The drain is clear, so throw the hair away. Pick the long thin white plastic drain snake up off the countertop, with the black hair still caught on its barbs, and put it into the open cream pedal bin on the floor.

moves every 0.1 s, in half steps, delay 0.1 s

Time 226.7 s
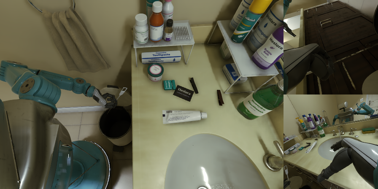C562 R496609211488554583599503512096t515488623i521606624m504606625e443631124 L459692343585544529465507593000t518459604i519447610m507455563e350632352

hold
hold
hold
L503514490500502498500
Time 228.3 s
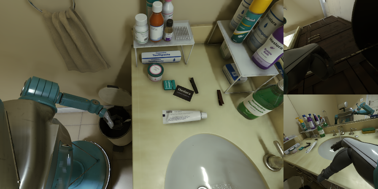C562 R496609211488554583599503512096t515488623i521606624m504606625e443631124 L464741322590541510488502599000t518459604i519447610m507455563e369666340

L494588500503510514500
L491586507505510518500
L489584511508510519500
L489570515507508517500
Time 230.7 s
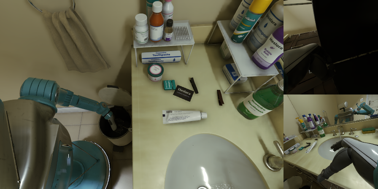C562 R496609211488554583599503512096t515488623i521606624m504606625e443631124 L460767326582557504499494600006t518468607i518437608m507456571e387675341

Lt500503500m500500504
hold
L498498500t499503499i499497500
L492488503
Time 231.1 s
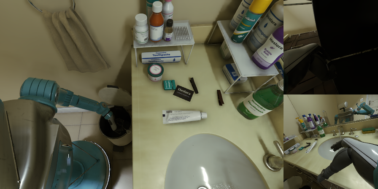C562 R496609211488554583599503512096t515488623i521606624m504606625e443631124 L460767326582557504499494600011t518471607i518435607m507457574e387675341

L485474507t499503500i499497500
L477458512t500503500i500497500
L471446512t500503500i500497500
L468432507t499506500i499495500
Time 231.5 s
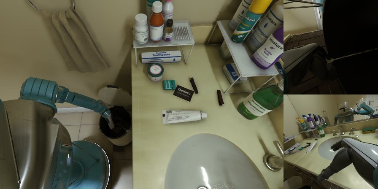C562 R496609211488554583599503512096t515488623i521606624m504606625e443631124 L455759328581558505499494600016t517475606i517431608m507457574e378668346

L468420501t500503500i500497500
L469414492t499507501i499493500
L475418484t500503500i500497500
L482432481t499506502i499494502
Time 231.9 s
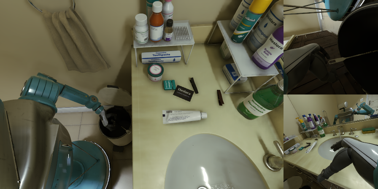C562 R496609211488554583599503512096t515488623i521606624m504606625e443631124 L449741326581558504499494600026t516482607i516424608m507457574e367654354

L491452483i499496501
L497474490
L500492498
hold
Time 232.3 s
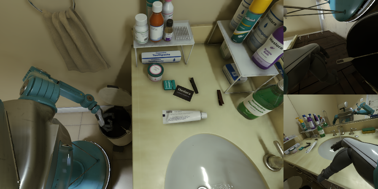C562 R496609211488554583599503512096t515488623i521606624m504606625e443631124 L447735324582558504499494600032t516485608i516421609m507457574e364650356

hold
hold
hold
hold
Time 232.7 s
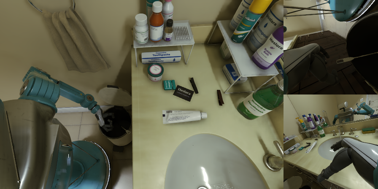C562 R496609211488554583599503512096t515488623i521606624m504606625e443631124 L447735324582558504499494600032t516485608i516421609m507457574e364650356

hold
hold
hold
hold
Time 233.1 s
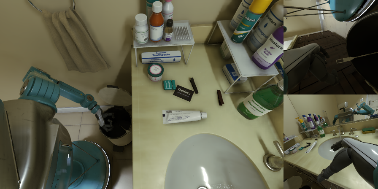C562 R496609211488554583599503512096t515488623i521606624m504606625e443631124 L447735324582557504499494600032t516485608i516421609m507457574e364650356

hold
hold
hold
hold
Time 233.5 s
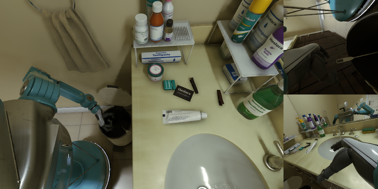C562 R496609211488554583599503512096t515488623i521606624m504606625e443631124 L447735324582557504499494600032t516485608i516421609m507457574e364650356

hold
hold
hold
hold
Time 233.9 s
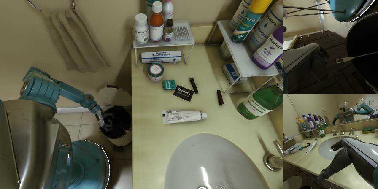C562 R496609211488554583599503512096t515488623i521606624m504606625e443631124 L447735324582558504499494600032t516485608i516421609m507457574e364650356

hold
hold
hold
hold
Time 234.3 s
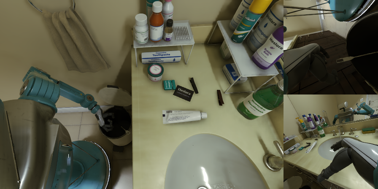C562 R496609211488554583599503512096t515488623i521606624m504606625e443631124 L447735324582558504499494600032t516485608i516421609m507457574e364650356

hold
hold
hold
hold
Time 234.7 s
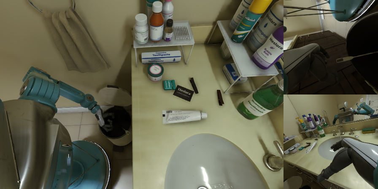C562 R496609211488554583599503512096t515488623i521606624m504606625e443631124 L447735324582558504499494600032t516485608i516421609m507457574e364650356

hold
hold
hold
hold
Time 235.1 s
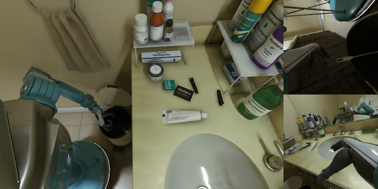C562 R496609211488554583599503512096t515488623i521606624m504606625e443631124 L447735324582558504499494600032t516485608i516421609m507457574e364650356

hold
hold
hold
hold
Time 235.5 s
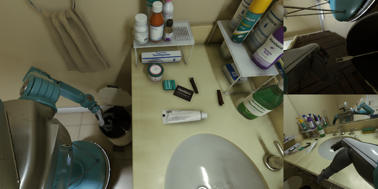C562 R496609211488554583599503512096t515488623i521606624m504606625e443631124 L447735324582558504499494600032t516485608i516420609m507457574e364650356

hold
hold
hold
hold
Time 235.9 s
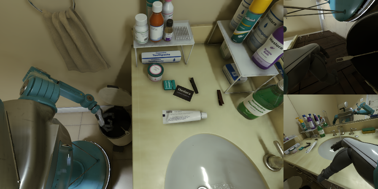C562 R496609211488554583599503512096t515488623i521606624m504606625e443631124 L447735324582558504499494600032t516485608i516421609m507457574e364650356

hold
hold
hold
hold
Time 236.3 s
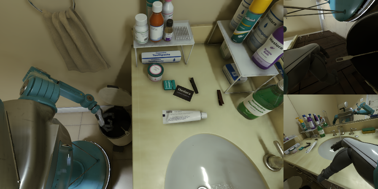C562 R496609211488554583599503512096t515488623i521606624m504606625e443631124 L447735324582558504499494600032t516485608i516421609m507457574e364650356

hold
hold
hold
hold
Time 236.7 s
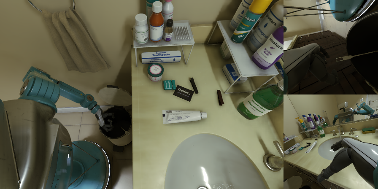C562 R496609211488554583599503512096t515488623i521606624m504606625e443631124 L447735324582558504499494600032t516485608i516421609m507457574e364650356

hold
hold
hold
hold
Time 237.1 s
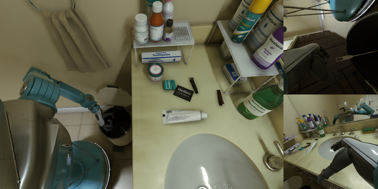C562 R496609211488554583599503512096t515488623i521606624m504606625e443631124 L447735324582558504499494600032t516485608i516421609m507457574e364650356

hold
hold
hold
hold
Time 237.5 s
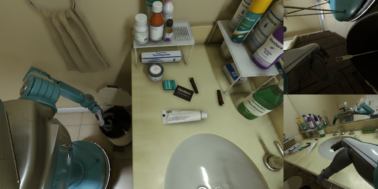C562 R496609211488554583599503512096t515488623i521606624m504606625e443631124 L447735324582558504499494600032t516485608i516421609m507457574e364650356

hold
hold
hold
hold
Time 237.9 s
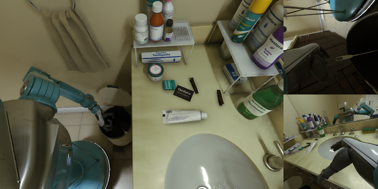C562 R496609211488554583599503512096t515488623i521606624m504606625e443631124 L447735324582558504499494600032t516485608i516421609m507457574e364650356

hold
hold
hold
hold
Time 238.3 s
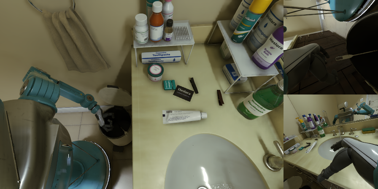C562 R496609211488554583599503512096t515488623i521606624m504606625e443631124 L447735324582558504499494600032t516485608i516421609m507457574e364650356

hold
hold
hold
hold
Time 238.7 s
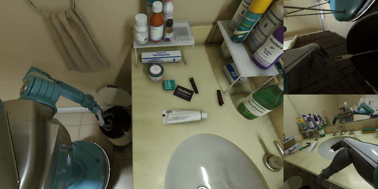C562 R496609211488554583599503512096t515488623i521606624m504606625e443631124 L447735324582558504499494600032t516485608i516421609m507457574e364650356

hold
hold
hold
hold
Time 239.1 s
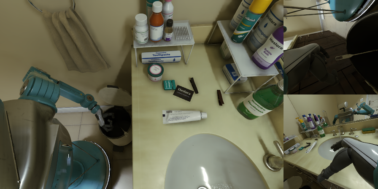C562 R496609211488554583599503512096t515488623i521606624m504606625e443631124 L447735324582558504499494600032t516485608i516421609m507457574e364650356

hold
hold
hold
hold
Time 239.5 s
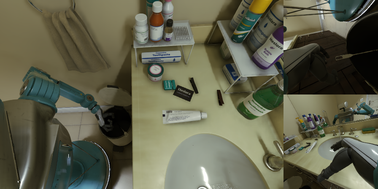C562 R496609211488554583599503512096t515488623i521606624m504606625e443631124 L447735324582558504499494600032t516485608i516420609m507457574e364650356

hold
hold
hold
hold
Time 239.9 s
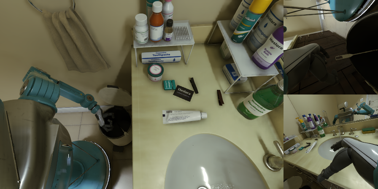C562 R496609211488554583599503512096t515488623i521606624m504606625e443631124 L447735324582558504499494600032t516485608i516421609m507457574e364650356

done
